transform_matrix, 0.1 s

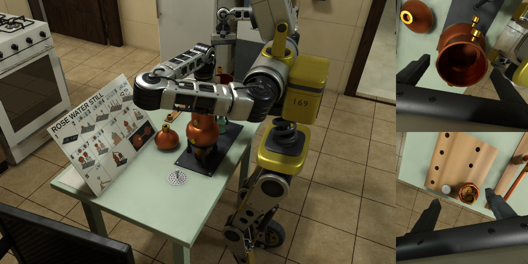R 353 -401 206, -11 19 -98, 85 53 0, 81. L 266 76 250, 0 0 -100, -99 -14 0, 110. Base. Camera -114 1033 945, 30 -72 -62, -92 -39 0
right matrix: -0.519 0.847 -0.113 0.353 0.827 0.532 0.185 -0.401 0.217 0.002 -0.976 0.206; gripper: 0.081
left matrix: 0.136 -0.991 0.001 0.266 -0.991 -0.136 -0.003 0.076 0.003 0.000 -1.000 0.250; gripper: 0.110
base: 0.000 0.000 0.000

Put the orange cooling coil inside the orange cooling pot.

right matrix: -0.515 0.847 -0.130 0.370 0.820 0.531 0.214 -0.407 0.250 0.003 -0.968 0.201; gripper: 0.055
left matrix: 0.137 -0.991 -0.001 0.280 -0.991 -0.137 0.001 0.090 -0.001 0.001 -1.000 0.274
